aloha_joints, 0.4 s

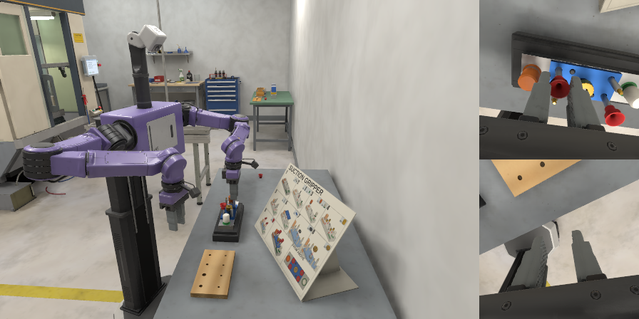R joints 140 82 35 127 -58 -99 -108, 390 -330 163, 0 0 -100, 1 -100 0, 33. L joints 80 21 91 98 -65 -108 -52, 448 5 118, -1 0 -100, 28 -96 0, 24. Torso joints 822. Base. Camera 913 -1056 689, -36 87 -34, 93 37 -2
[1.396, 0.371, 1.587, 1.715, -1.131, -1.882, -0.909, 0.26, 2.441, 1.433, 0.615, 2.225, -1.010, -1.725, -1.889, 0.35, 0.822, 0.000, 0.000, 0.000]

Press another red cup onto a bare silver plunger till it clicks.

[1.381, 0.370, 1.578, 1.705, -1.156, -1.863, -0.925, 0.15, 2.436, 1.421, 0.616, 2.216, -1.008, -1.716, -1.896, 0.35, 0.821, 0.000, 0.000, 0.000]
